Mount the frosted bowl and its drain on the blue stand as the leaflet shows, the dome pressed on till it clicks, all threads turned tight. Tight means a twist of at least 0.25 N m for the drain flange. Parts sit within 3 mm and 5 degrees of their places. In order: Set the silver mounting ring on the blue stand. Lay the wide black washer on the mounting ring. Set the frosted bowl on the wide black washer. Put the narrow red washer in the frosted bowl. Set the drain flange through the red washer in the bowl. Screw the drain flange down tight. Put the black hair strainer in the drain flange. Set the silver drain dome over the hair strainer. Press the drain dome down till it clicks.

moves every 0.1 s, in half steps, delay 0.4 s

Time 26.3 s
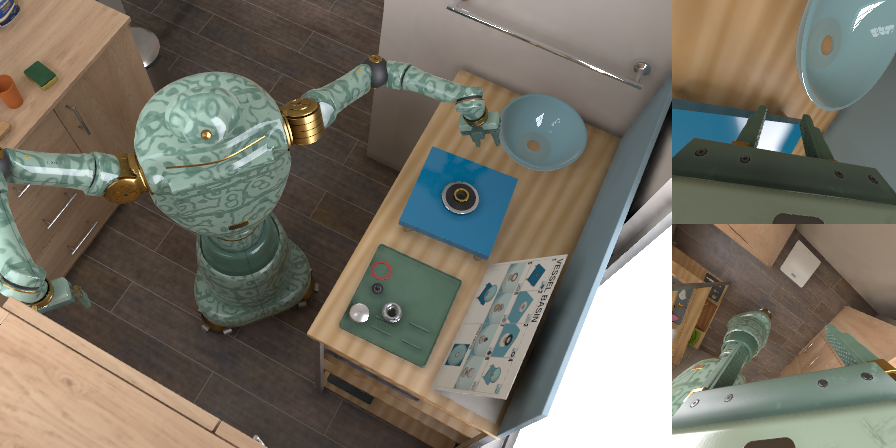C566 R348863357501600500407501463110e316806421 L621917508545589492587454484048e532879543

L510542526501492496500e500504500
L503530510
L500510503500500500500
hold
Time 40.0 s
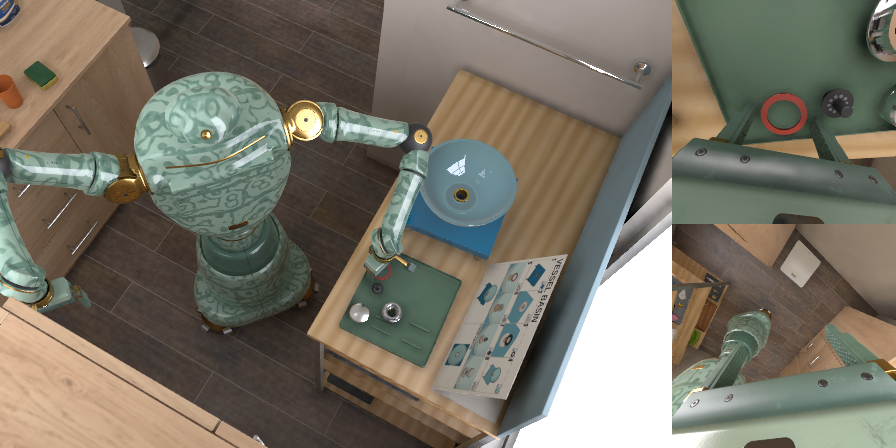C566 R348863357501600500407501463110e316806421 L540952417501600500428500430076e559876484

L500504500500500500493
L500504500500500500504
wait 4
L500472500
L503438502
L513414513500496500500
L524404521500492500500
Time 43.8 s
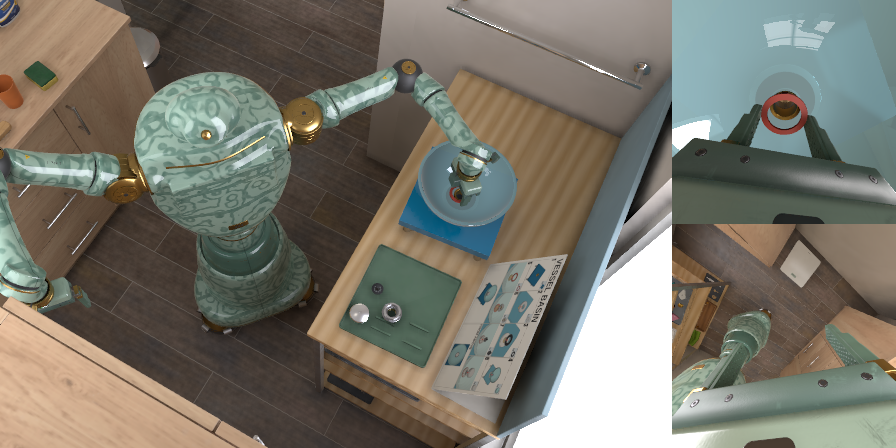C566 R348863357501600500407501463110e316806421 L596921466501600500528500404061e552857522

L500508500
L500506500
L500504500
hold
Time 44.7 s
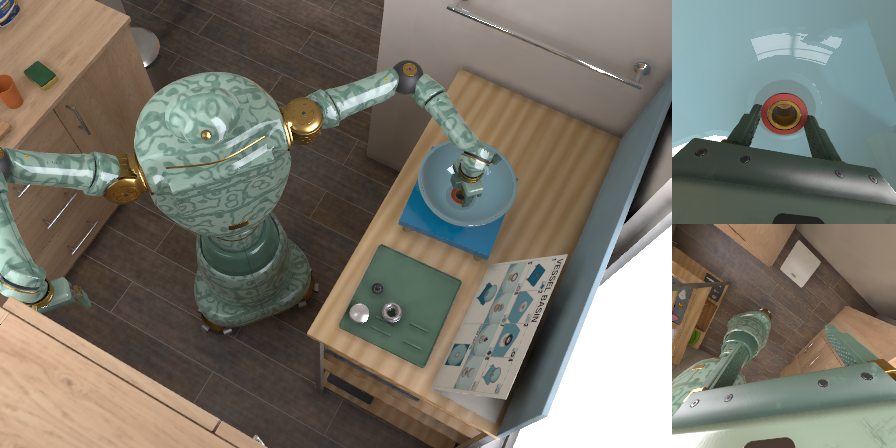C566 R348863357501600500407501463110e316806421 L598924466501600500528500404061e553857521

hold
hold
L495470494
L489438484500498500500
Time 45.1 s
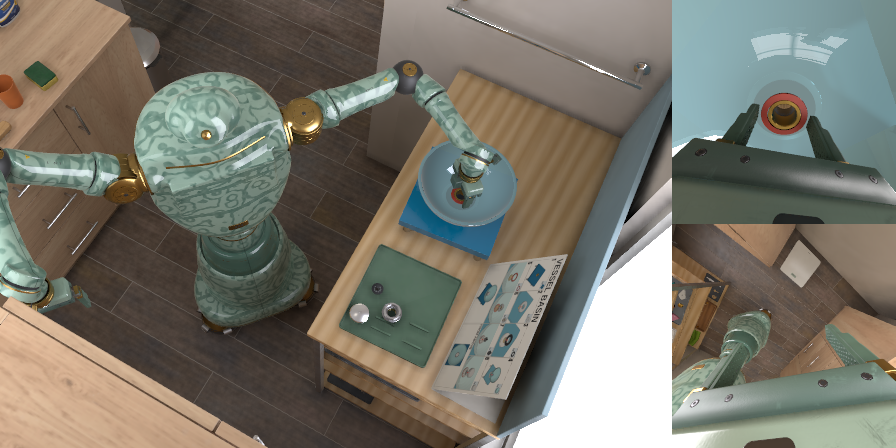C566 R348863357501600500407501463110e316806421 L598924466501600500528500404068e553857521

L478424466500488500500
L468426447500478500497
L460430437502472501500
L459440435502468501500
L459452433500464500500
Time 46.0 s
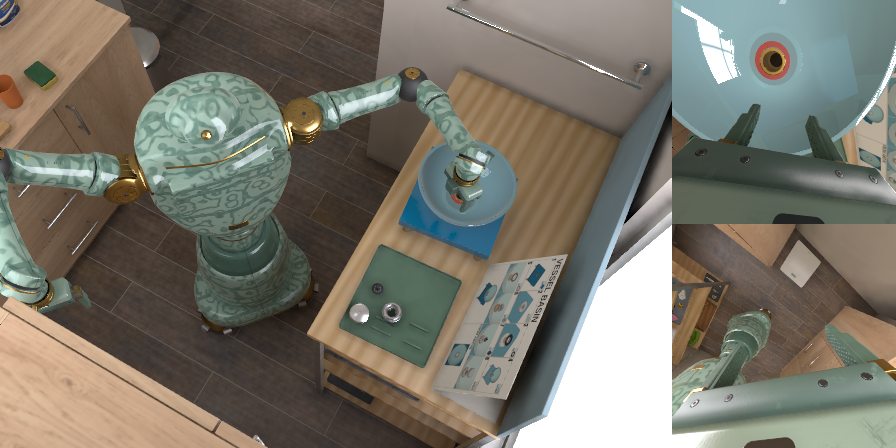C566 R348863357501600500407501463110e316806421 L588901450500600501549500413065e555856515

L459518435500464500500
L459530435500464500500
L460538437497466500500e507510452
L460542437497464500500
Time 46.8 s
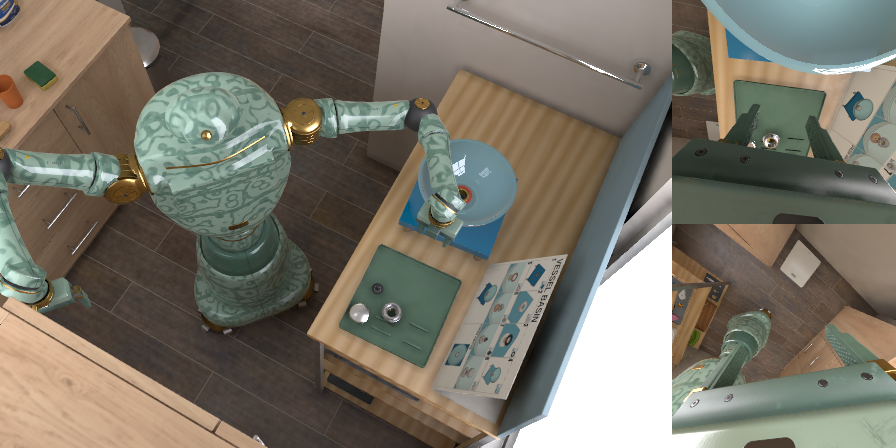C566 R348863357501600500407501463110e316807421 L571905422500600500587500451065e561861494

L459544435500464500500
L457544434500464500500
L457544434498466499500
L457546434498472499500
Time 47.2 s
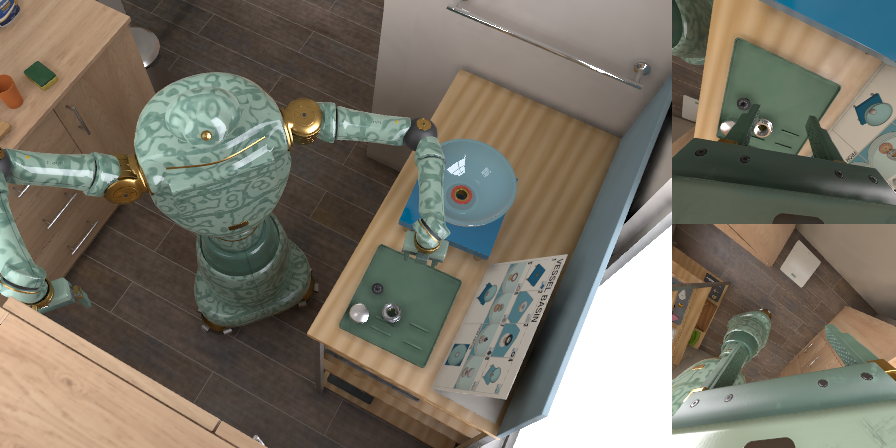C566 R348863357501600500407501463110e316807422 L563914409500600500596500473065e561865481

L460548437497480500500
L468548450497488500500
L479542469
L491526485
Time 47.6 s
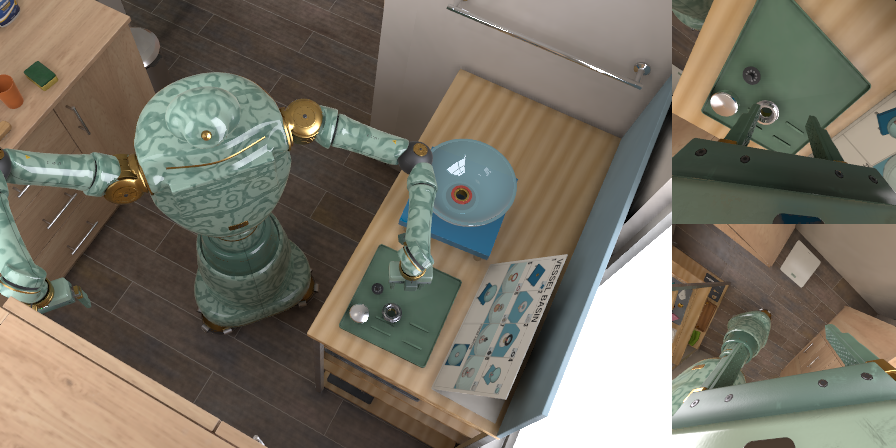C566 R348863357501600500407501463110e316807421 L553925393500600501600500501065e557872467

hold
hold
hold
hold
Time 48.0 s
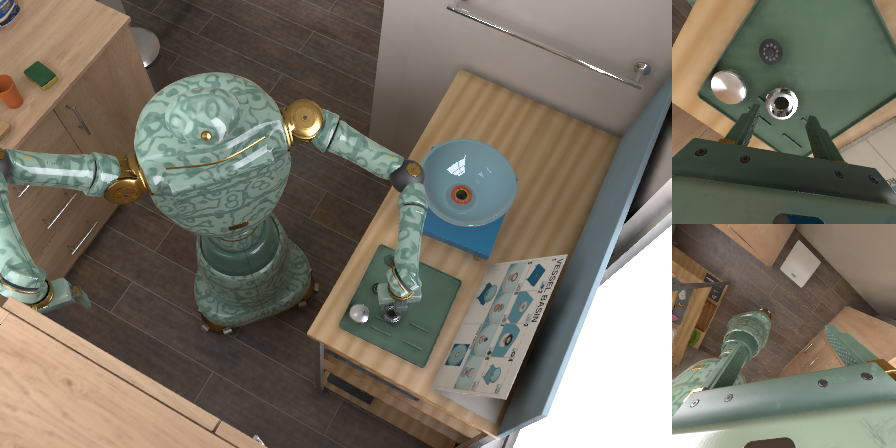C566 R348863356501600500407501463110e316807421 L547935384499600500600501509065e553879456

hold
L500506500500488500500
L498514499501476498500
L496520499501476498500
L496524499500480500500
L498530499
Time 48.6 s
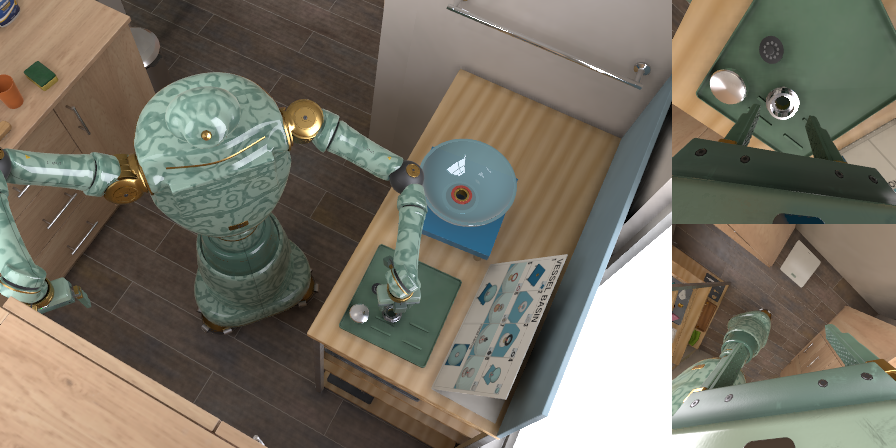C566 R348863357501600500407501463110e316807421 L547935384500600500600500509065e552879456

L500532500
L500526500
L499520502
L499510502
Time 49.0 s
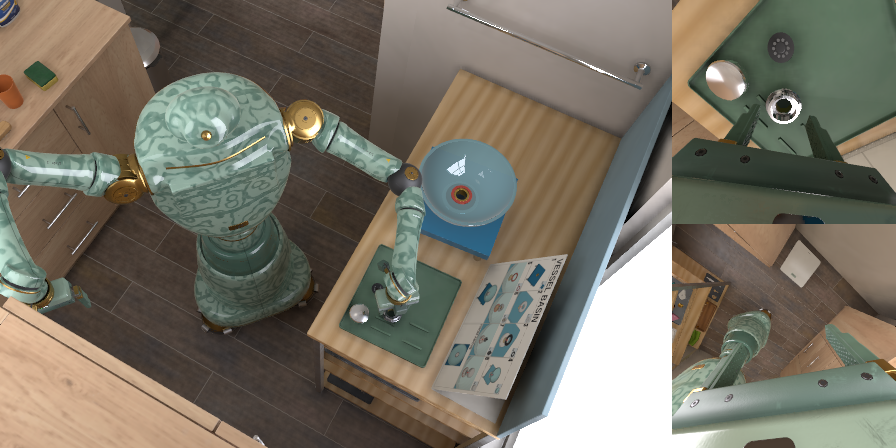C566 R348863357501600500407501463110e316807421 L547939383500600500597500525065e551882455

hold
hold
L502498501500500500466
hold
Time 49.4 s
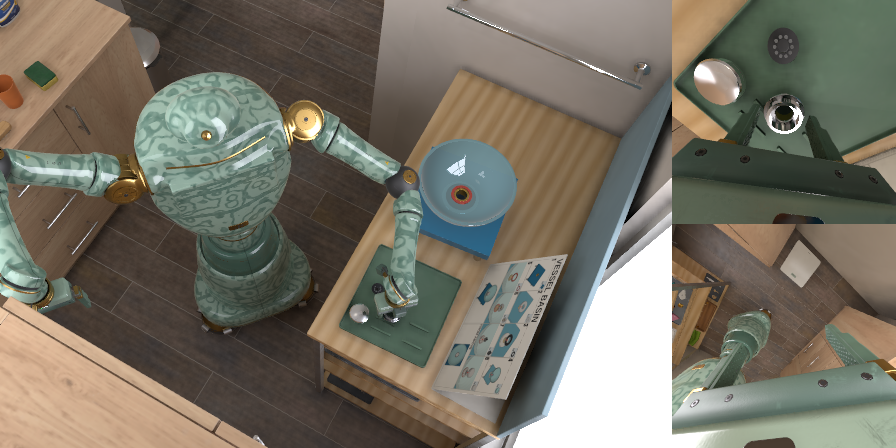C566 R348863357501600500407501463110e316807421 L546945383500600500597500526065e550885455

hold
hold
hold
hold
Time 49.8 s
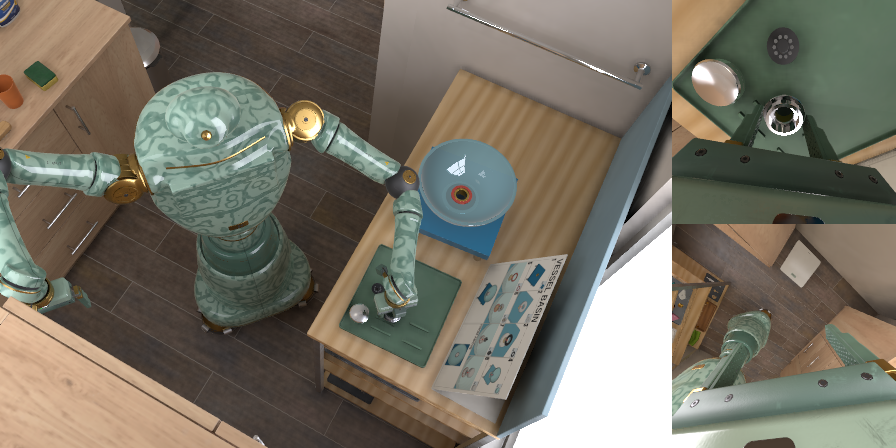C566 R348863357501600500407501463110e316807421 L547945383500600500597500526047e550885455

L502468504
L507436513500496500500
L522420534500488500500
L533422556500480500500
L540426569502470501500
L542432570502464501500
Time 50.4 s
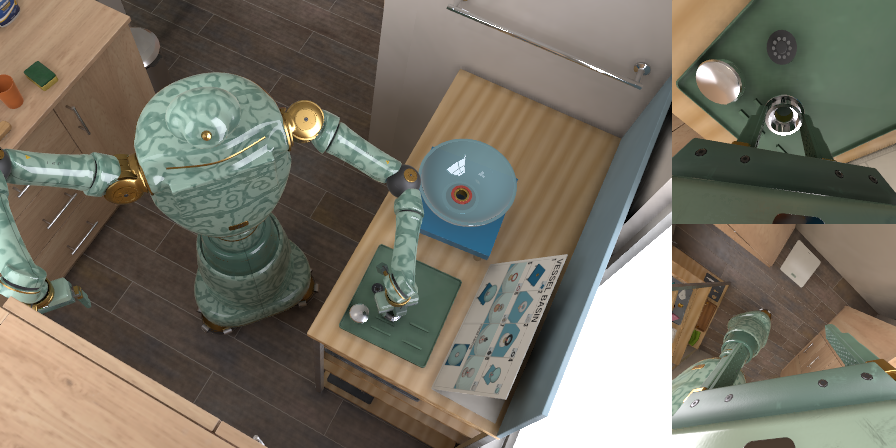C566 R348863356501600500407501463110e316807421 L547941384500600500596500526047e550884456

L542436570502462501500
L542434570500462500500
L542434570500462500500
L542434570502462501500
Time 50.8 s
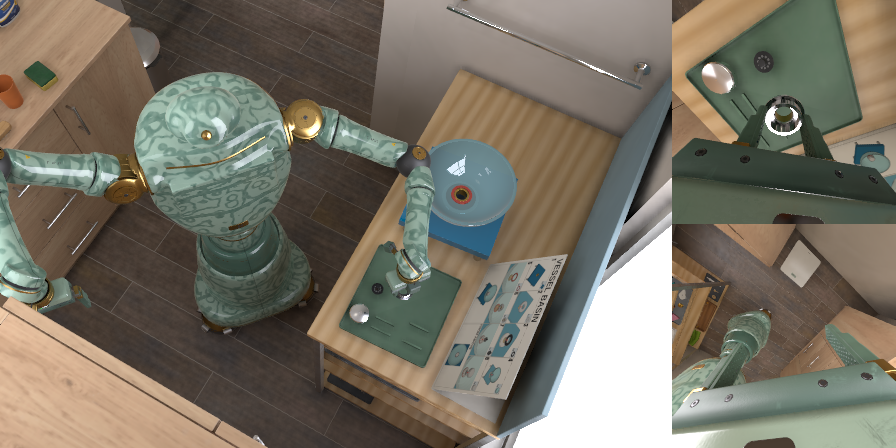C566 R348863357501600500407501463110e316807421 L554925396500600500590500543047e557875466

L542436570502462501500
L542436570500462500500
L542436570501462498500
L541438572503462500500
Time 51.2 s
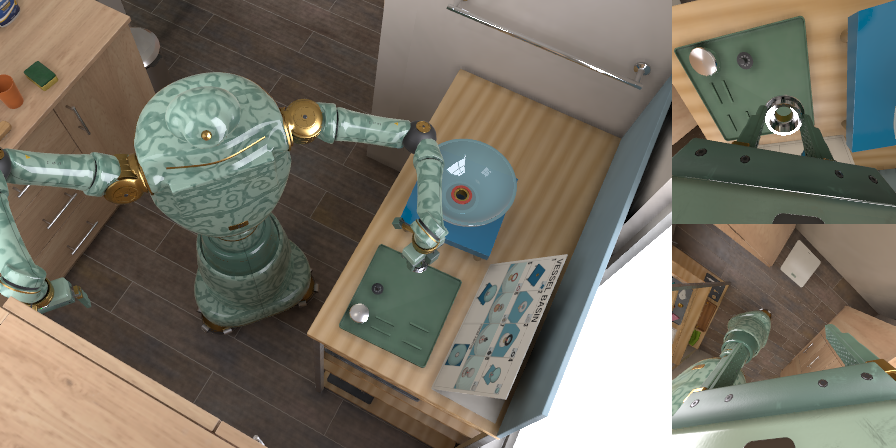C566 R348863357501600500407501463110e316807421 L563911411500600499575500566047e560868481

L542452570502462501500
L543468571500460500500
L543486571500460500500
L542502570500462500500
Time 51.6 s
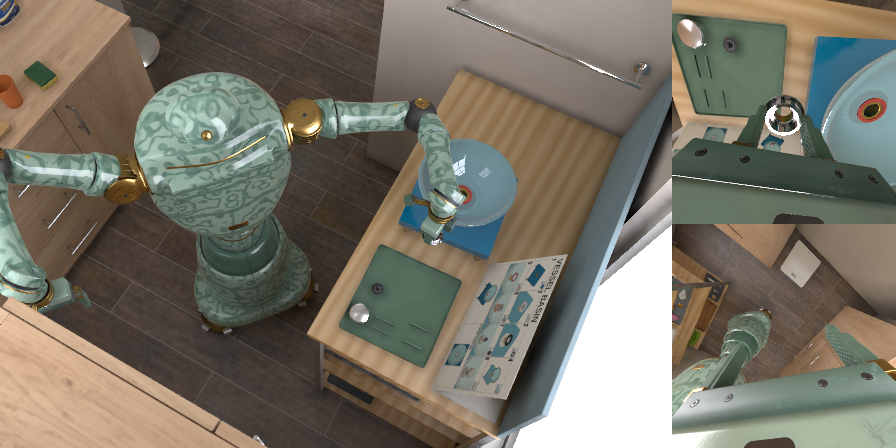C566 R348863357501600500407501463110e316807421 L572898426500600500554500584047e561862493

L540524569501464498500
L542542570501464498500
L542554570500464500500
L540560569500468500500
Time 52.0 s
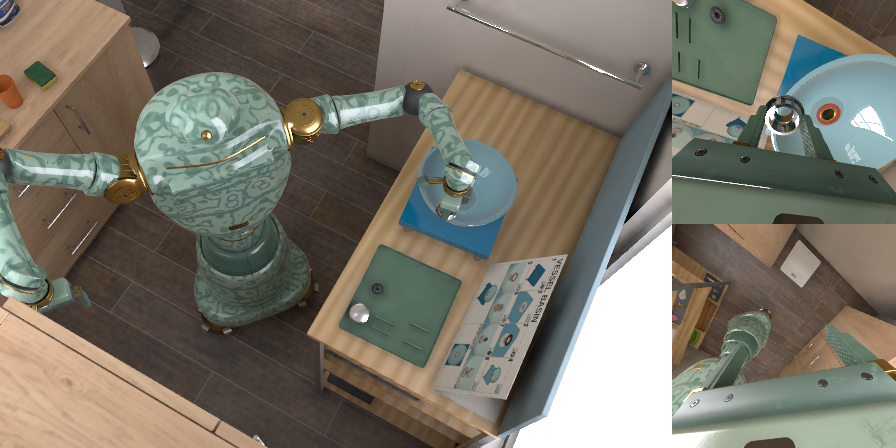C566 R348863357501600500407501463110e316807421 L581892441500600500527501596047e559858505

L535558560500478500500
L528552549500488500500
L520544536
L511536521
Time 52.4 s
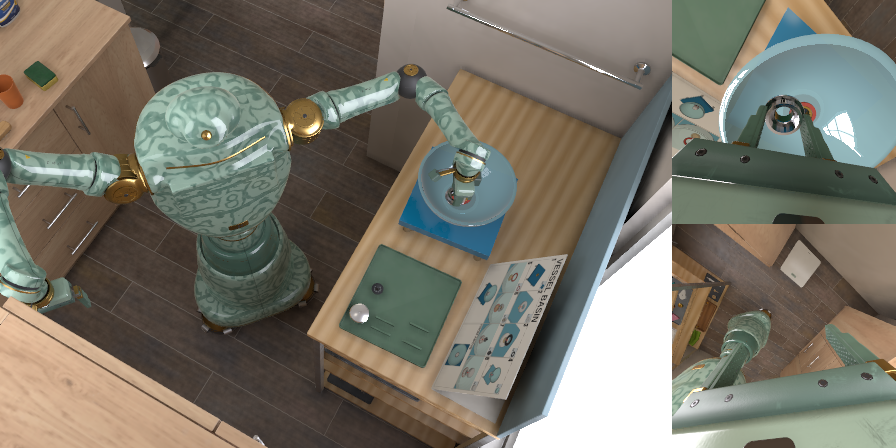C566 R348863357501600500407501463110e316807421 L590902456500600500500500600047e555855517

L504520511
L500506503
hold
hold
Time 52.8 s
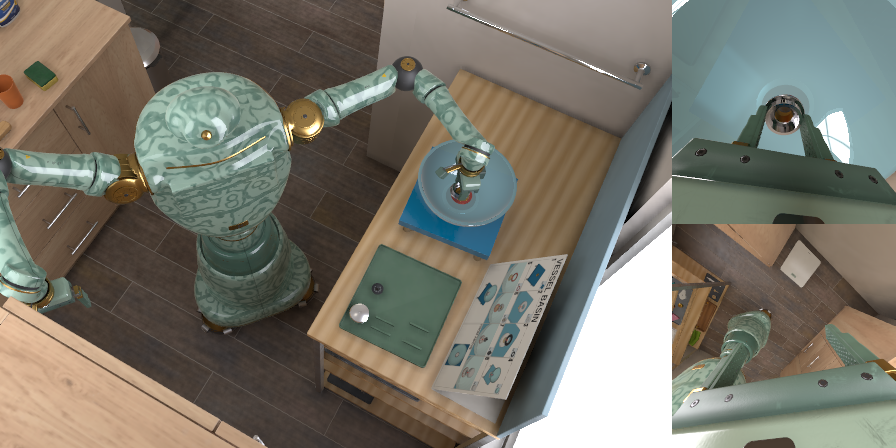C566 R348863357501600500407501463110e316807421 L596913465500600500492500600047e552854522

L510498503
L519500505
L513506503
L504508501
L500510500
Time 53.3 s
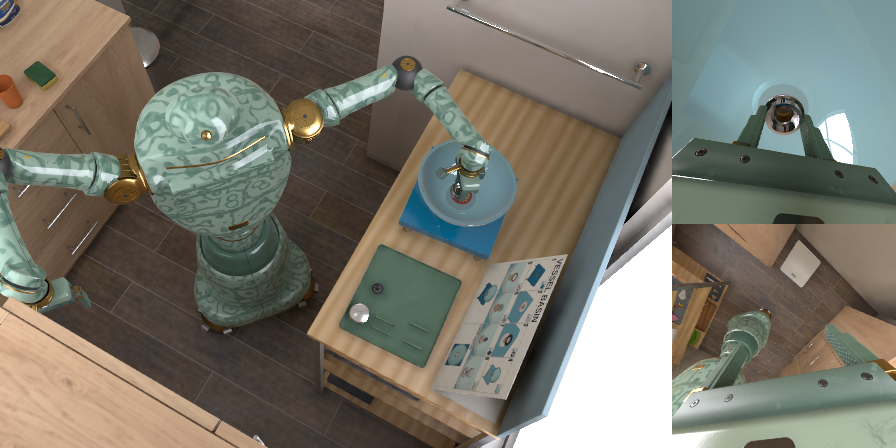C566 R348863357501600500407501463110e316807421 L596915466500600500492500600047e552854523

L500512500
L500514500
L500512500
L499508502
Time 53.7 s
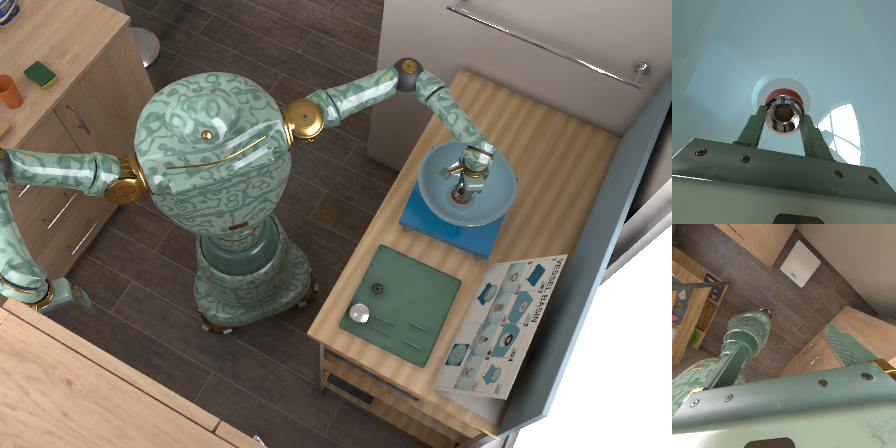C566 R348863357501600500407501463110e316807421 L599916466500600500492500600047e552854521

L500502500
hold
hold
L500502500500542500500
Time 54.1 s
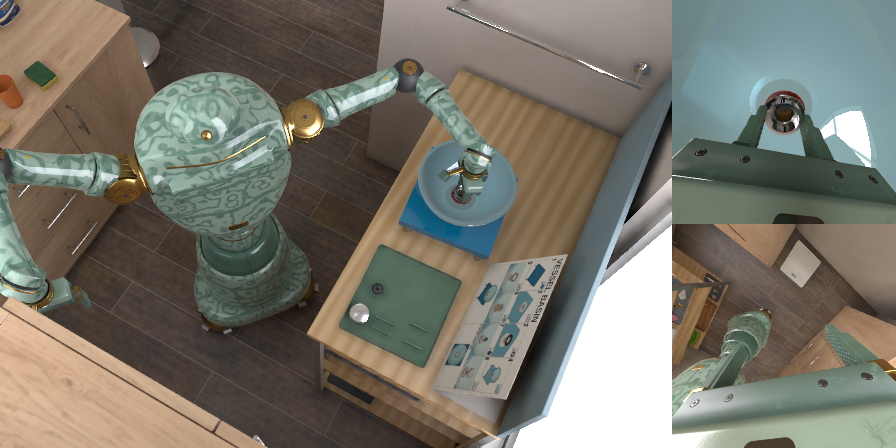C566 R348863357501600500407501463110e316807421 L599919466500600500492500600047e553855521

L500502500500584500500
L500502500500600500500
L500502500500600500500
L500500500500602500500
L500500500500602500500e501500498
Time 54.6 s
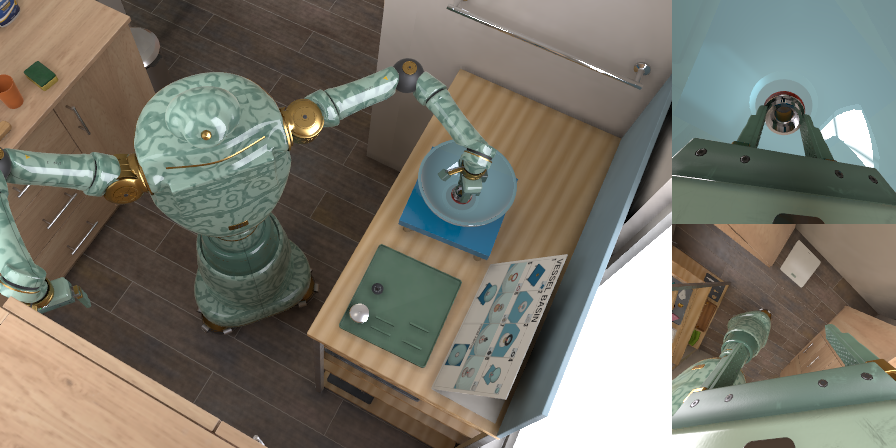C566 R348863357501600500407501463110e316807421 L599920466500600500504500600047e553855521

L502502501500600500500
L502500501502600501500
L502500501502600501500
L502500501500602500500e501500498
